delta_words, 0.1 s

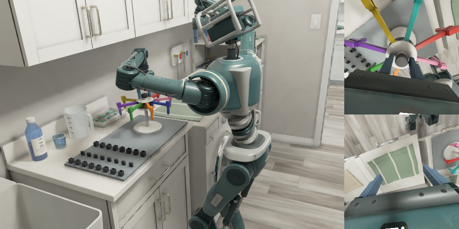R 150 262 1777, 0 100 0, -53 0 -85, 110. L -169 480 1471, 0 100 0, 94 0 35, 41. Base. Camera 680, -2 37 93, 100 6 0

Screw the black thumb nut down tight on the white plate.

R right 0 L right 0 ccw 21 B500500500
